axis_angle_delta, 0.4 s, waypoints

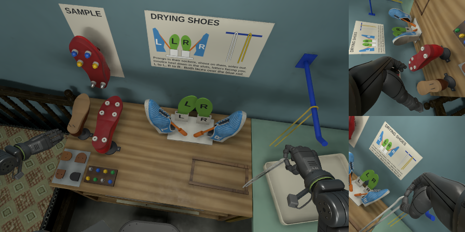R 383 -459 1317, 34 7 -94, 93 12 35, 0, tips 15 31 91, 16 43 92, 6 37 53, -9 36 47, -19 35 43. L 444 385 1092, 58 28 -77, -43 90 0, 81, tips 12 10 103, 18 -89 104, 3 -90 105, -11 -90 102, -23 -87 86. Base. Camera 151 -151 1953, 47 4 -88, 9 -100 1

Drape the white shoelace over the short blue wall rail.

right position: 0.6 -10.0 0.5; rotation: -0.09 -0.62 -0.78 9.2; gripper: 0.0; thumb: 0.1 0.9 -0.5; index: 0.2 -0.9 -0.6; middle: 0.0 0.0 0.0; ring: 0.0 0.0 0.0; little: 0.1 0.0 0.0
left position: 0.0 0.0 0.0; index: 0.0 0.1 0.0; middle: 0.0 0.0 0.0; ring: 0.0 0.0 0.0
base: 0.0 0.0 0.0
